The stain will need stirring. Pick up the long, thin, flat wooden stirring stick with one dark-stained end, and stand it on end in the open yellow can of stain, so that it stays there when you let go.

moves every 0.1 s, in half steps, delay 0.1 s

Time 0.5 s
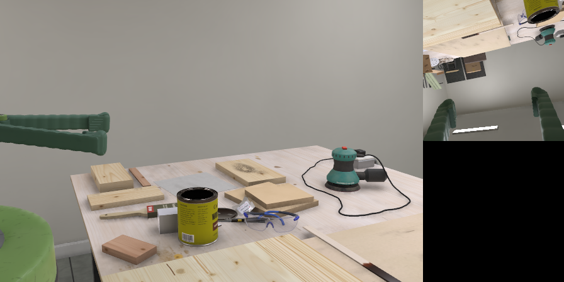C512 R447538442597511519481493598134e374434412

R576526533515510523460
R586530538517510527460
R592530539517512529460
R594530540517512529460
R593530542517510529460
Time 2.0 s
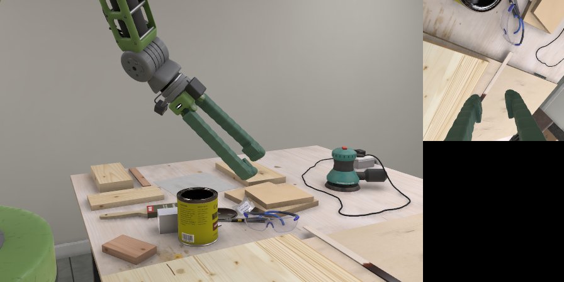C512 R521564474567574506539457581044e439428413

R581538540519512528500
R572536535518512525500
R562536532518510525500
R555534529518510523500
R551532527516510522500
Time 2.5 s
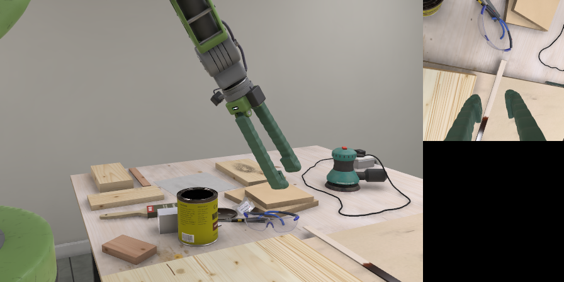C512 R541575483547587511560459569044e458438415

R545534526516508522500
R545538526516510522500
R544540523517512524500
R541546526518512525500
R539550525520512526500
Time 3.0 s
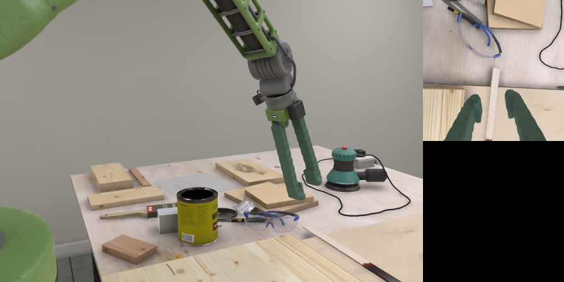C512 R554585490528594519575466556044e473452416

R533552524519512528500
R525550522519512528500
R516546517518512525500
R507540513517510520500
R503530508511508513500
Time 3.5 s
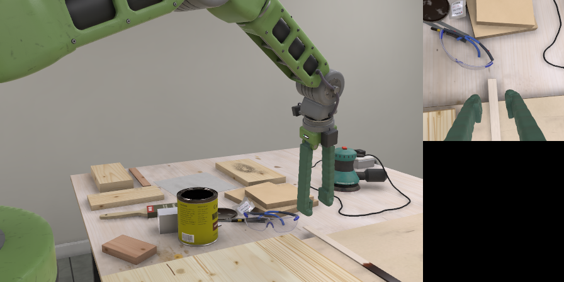C512 R561598496507594532588479542044e488472415

R502520505507506508500
R501512503504502505500
R500504500503500504500
hold
hold
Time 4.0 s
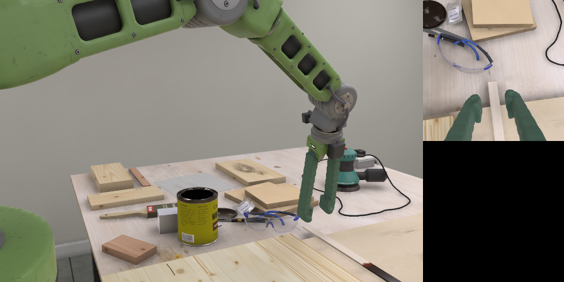C512 R561602497502593536591483538044e492479414

R499502502
R500508504
R501516507
R501528512
R501536516
R500542518501502498500
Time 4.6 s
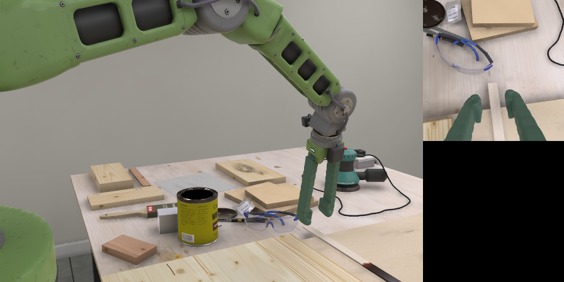C512 R561605498502593536591483538044e493482415

R501544519
R501538516
R502530513500500500460
R503522508501500498460
R500518504501500498460
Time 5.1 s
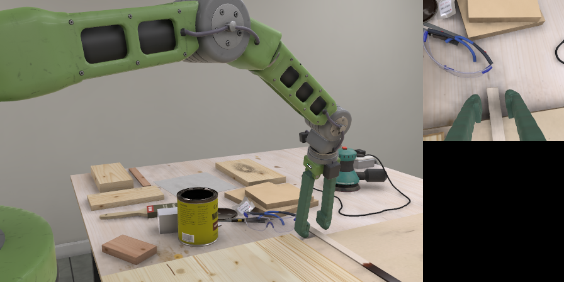C512 R561616503502593536591483538044e493493418

hold
hold
R500500500500500500461
hold
hold
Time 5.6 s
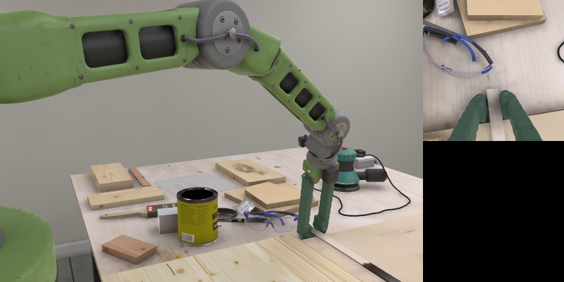C512 R561618503503593536591482537023e493495419

hold
hold
hold
R500490500
R500478500
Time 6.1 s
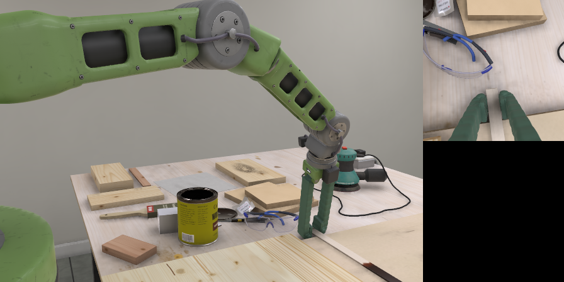C512 R561618503503593536591482537021e493495419

R500458500
R497442501502500501500
R489426503503498504500
R477414506506496505500
R458410512511494506500
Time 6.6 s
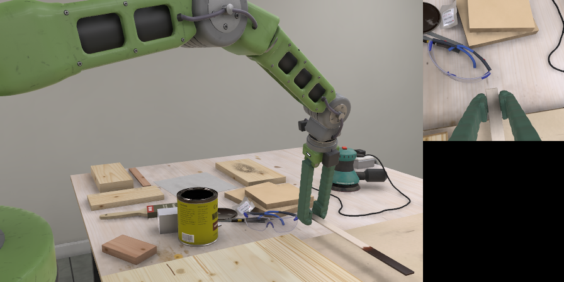C512 R560605504503592538591482537021e492485417

R443412515514492507500
R434418518515492510500
R431422520515490510500
R425424522515488510500
R421426522517488511500
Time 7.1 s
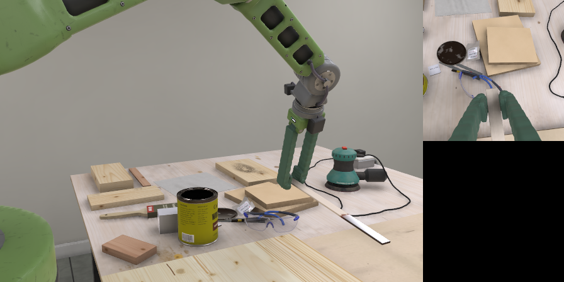C512 R545582508495587550590482540021e485462413

R419430521516488513500
R418434523516488513500
R417436525517488511500
R416436524517488511500
R414438523516488513500
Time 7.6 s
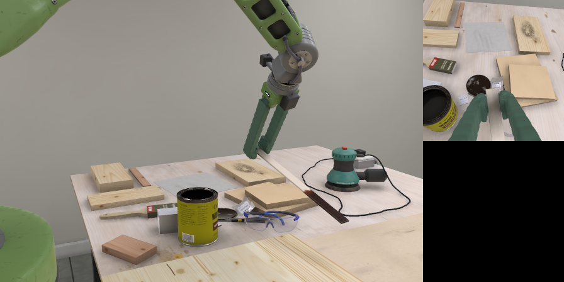C512 R523563514483577561587483546021e477448409

R411442524516488513500
R411444524516488513500
R411444524516488513500
R410446525515486515500
R408448524517486515500
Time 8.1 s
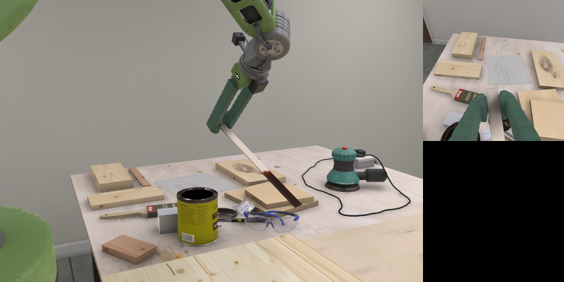C512 R499547520469565569584484552021e468438406

R408450524517486515500
R407450524517486515500
R407450524519486516500
R408452524519486519500
R412452522518484521500
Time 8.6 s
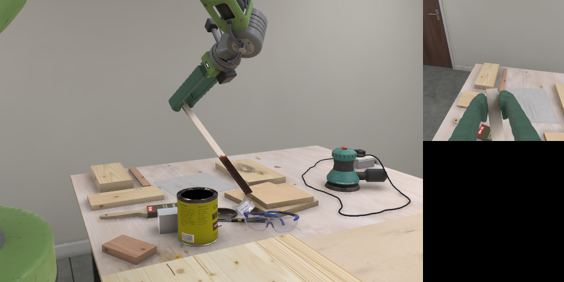C512 R473533527453549573579486560021e462435407

R416454522518484521500
R432462519516486517500
R448468513514490516500
R467476508510492512500
R480486503507494508500
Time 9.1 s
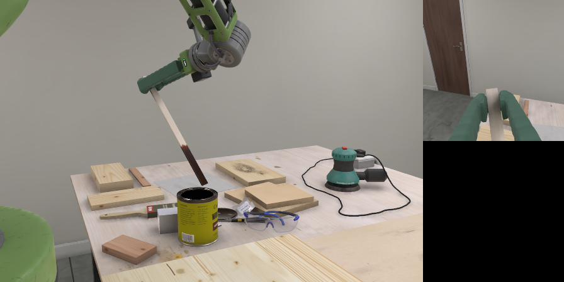C512 R453521532437529572573490567021e459437412

R490494502
hold
hold
hold
R503510499
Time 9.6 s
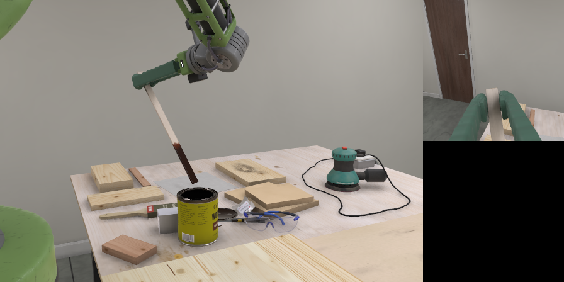C512 R450520532434524572572490569021e460438414

R504520497
R510534494
R513546493
R514558490
R517564489498500499500
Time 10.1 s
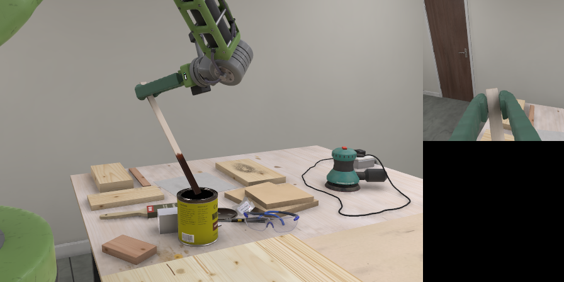C512 R452528531434524572572490569021e462442415

R518566487
R518568487
R515566488
R514560490
R514548491
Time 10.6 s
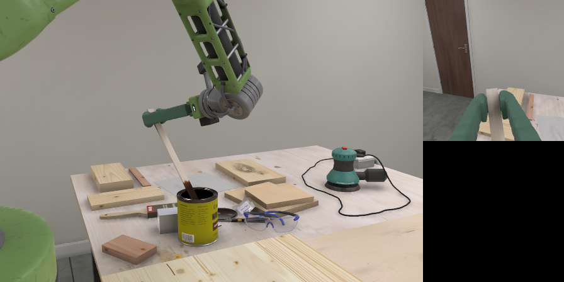C512 R457546528434525571571491569021e470452420

R511538492
R508530493
R505524494
R505518496
R504514497
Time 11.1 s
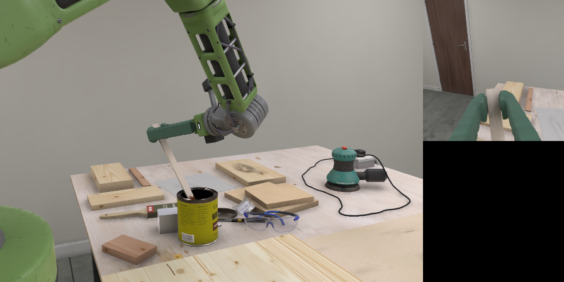C512 R459555526434525571572490569021e474459421

hold
hold
hold
R500500500500500500524
hold
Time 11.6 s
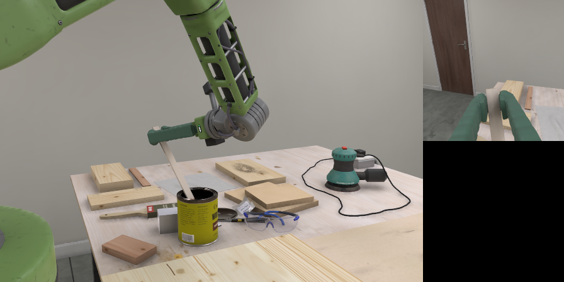C512 R460556526435525571572490569021e475460422

hold
hold
hold
hold
hold
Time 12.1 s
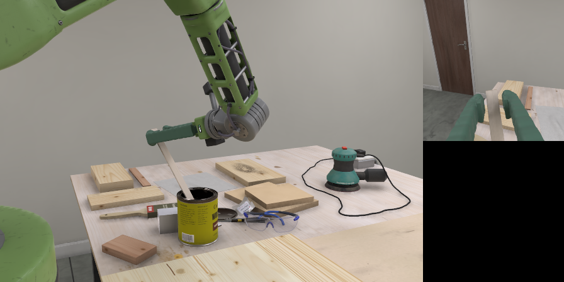C512 R460557526435525571572490569038e475460422

hold
R501500498500500500539
R506498492
R515494485
R525486473
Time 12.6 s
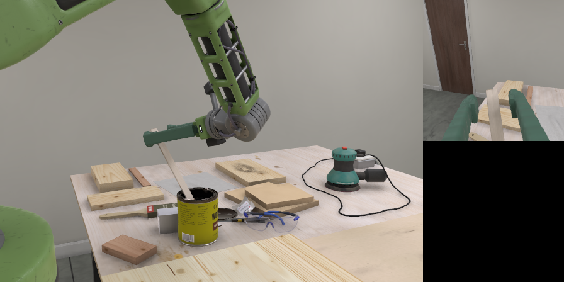C512 R461556524435525571572490569062e475460421

R536476462
R542464454
R544456451
R539452455
R531456467
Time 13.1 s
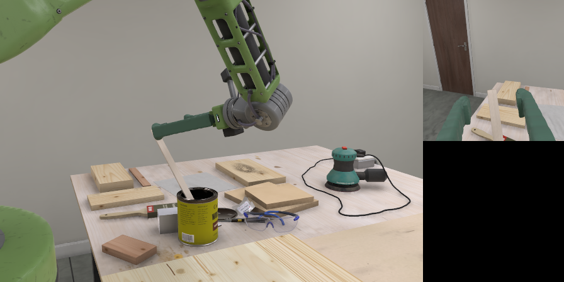C512 R471547513435525572572490569085e479454413

R520468479
R513478489
R505488494
hold
hold
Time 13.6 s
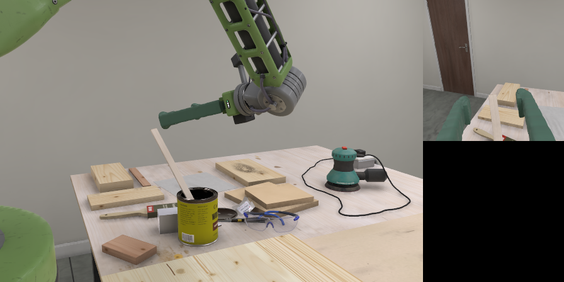C512 R475541509435525571572490569085e479449407

hold
hold
hold
hold
hold
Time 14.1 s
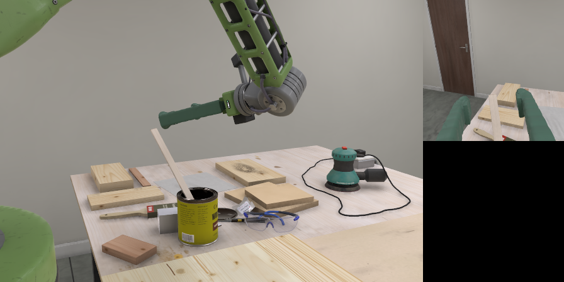C512 R475541509435525571572490569085e479449407

hold
hold
hold
hold
hold
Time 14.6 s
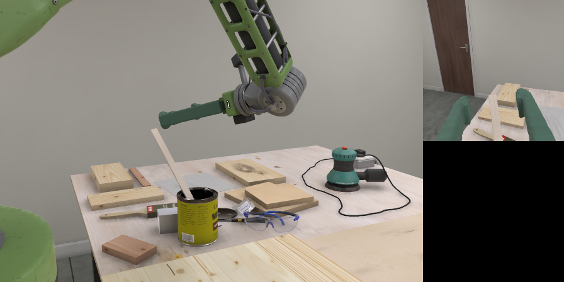C512 R475541509435525571572490569085e479449407

hold
hold
hold
hold
hold
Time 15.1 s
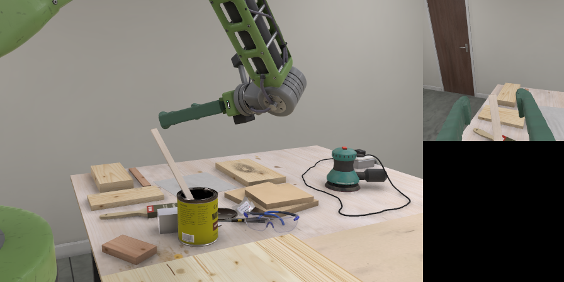C512 R475541509435525571572490569085e479449407

done
